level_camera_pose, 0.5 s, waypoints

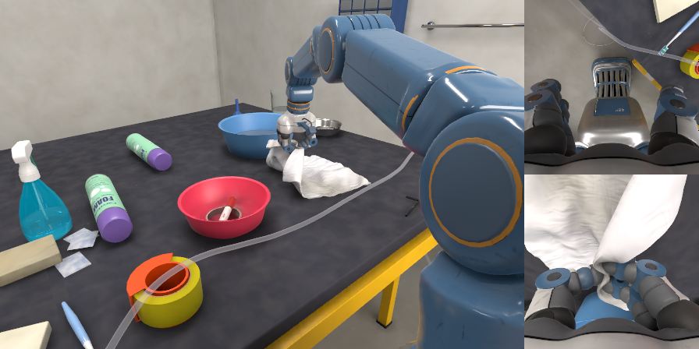R 82 327 861, -5 99 14, -95 0 -32, 0, tips 0 -20 106, 16 0 106, -15 -1 106. L -239 167 99, 0 100 0, 12 0 99, 115, tips 0 72 116, 15 -71 117, -15 -71 117. Camera 423, -1 42 91, 100 3 0
R520582465495599514405500468000t500500500i500500500m500500500 L440542275500600500512500599115t500500500i500500500m500500500

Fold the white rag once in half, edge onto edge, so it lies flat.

R537586475491595529405500470000t500501500m500499499
